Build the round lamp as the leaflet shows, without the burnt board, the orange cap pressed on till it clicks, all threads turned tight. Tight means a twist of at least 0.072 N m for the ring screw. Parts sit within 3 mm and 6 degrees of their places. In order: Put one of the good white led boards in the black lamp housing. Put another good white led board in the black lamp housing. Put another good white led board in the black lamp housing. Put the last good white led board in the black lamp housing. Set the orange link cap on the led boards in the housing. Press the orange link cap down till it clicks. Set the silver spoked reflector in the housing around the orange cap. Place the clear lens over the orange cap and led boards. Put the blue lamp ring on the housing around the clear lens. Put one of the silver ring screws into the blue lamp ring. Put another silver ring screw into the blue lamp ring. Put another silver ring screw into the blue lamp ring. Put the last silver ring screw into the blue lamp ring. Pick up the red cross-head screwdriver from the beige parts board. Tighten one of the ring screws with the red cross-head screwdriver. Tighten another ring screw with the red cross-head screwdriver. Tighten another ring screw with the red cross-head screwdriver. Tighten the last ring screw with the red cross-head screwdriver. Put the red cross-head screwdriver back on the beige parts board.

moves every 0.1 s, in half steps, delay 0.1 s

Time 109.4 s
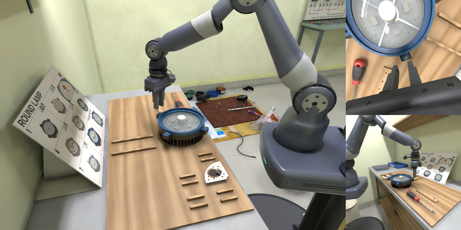C532 R482614453497600497436496423023e554513430

R490516618502560496500
R490524625502564496500
R490524622503562498500
R491520612502558499500
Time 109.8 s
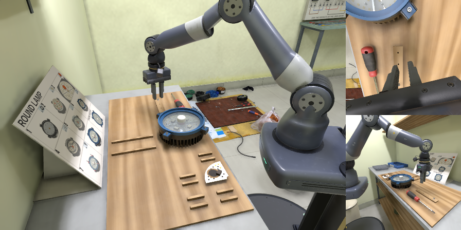C532 R480618479499600499409498460023e548523443

R492518600502550499500
R494518580502540499500
R494518558502530499500
R498518534502518499500
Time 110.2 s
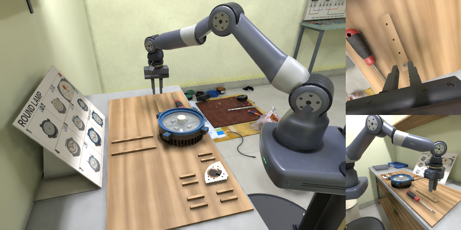C532 R478623498500600500400500490023e544534453

R501518516500508500500
hold
R501502502
hold
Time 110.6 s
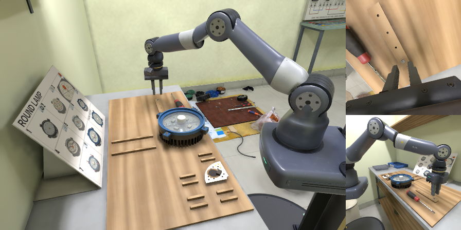C532 R478625500500600500400500494023e544537455

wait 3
R502498496
hold
R501496497500502500500
hold
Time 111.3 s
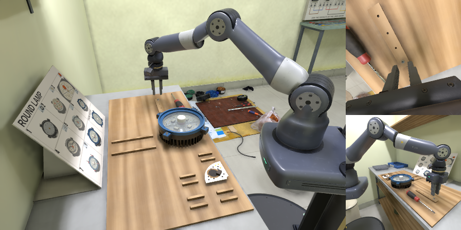C532 R478625499500600500400500494023e544537454

R502498499
hold
R503506501
R503516501
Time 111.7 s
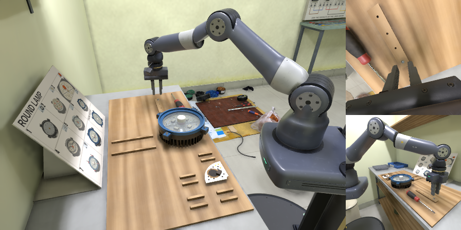C532 R478626499500600500400500495023e544537454

R503524501
R503524501
R503522501
R502518499
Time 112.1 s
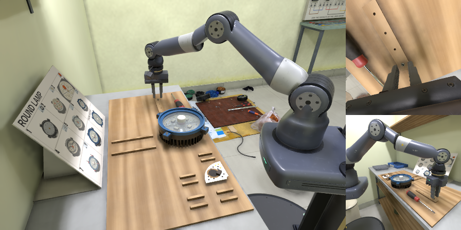C532 R478631500500600500400500495023e543539455

R502510499
hold
hold
R502498499500500500477
hold
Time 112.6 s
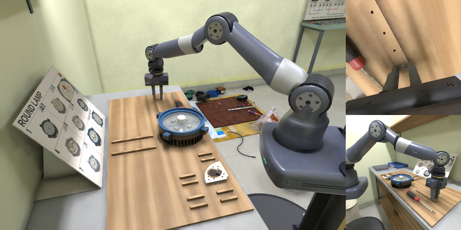C532 R478633500500600500400500495021e542540455

hold
hold
hold
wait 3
R502478499
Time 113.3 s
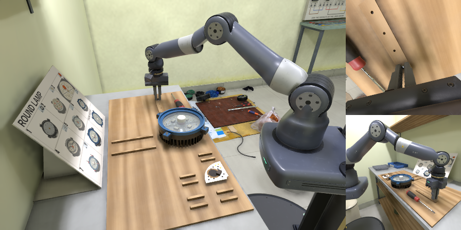C532 R478633500500600500400500495008e542540455

R505458497
R515436483501506502500
R531428466500512500500
R551442442500520500500
